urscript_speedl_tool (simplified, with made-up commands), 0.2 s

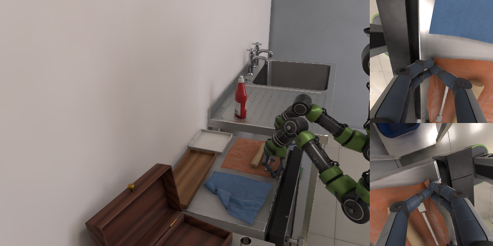R 418 839 1355, 3 100 -1, 82 -3 -58, 0, tips 0 -8 145, 12 3 147, -12 5 147. L 329 839 1150, 3 100 -2, -90 4 43, 0, tips 0 7 145, 12 -4 147, -12 -4 147. Base. Camera 856, -2 46 89, 100 5 0

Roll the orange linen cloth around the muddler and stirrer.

right: speedl(in_tool([-0.007, -0.044, -0.087, -0.08, 0.03, 0.06]), a=5)
right: rq_move(255)
right: set_thumb([0.000, 0.000, 0.000])
right: set_index([0.000, 0.000, 0.000])
right: set_middle([0.000, 0.000, 0.000])
left: speedl(in_tool([-0.002, 0.045, -0.088, 0.06, -0.01, 0.00]), a=5)
left: rq_move(255)
left: set_thumb([0.000, 0.000, 0.000])
left: set_index([0.000, 0.000, 0.000])
left: set_middle([0.000, 0.000, 0.000])
set_base([0.000, 0.000, 0.00])
